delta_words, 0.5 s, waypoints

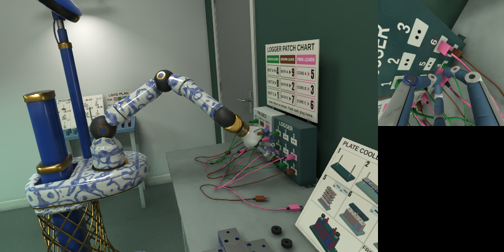R 296 416 1035, 74 66 12, -65 75 -12, 11, tips 0 -5 139, 17 4 144, -18 4 144. Base. Camera 547, -3 26 97, 99 10 0

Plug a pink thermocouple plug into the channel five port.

R right 14 down 11 away 16 tipaway 1 close 11t500502499i468493480m531493481 B500500500
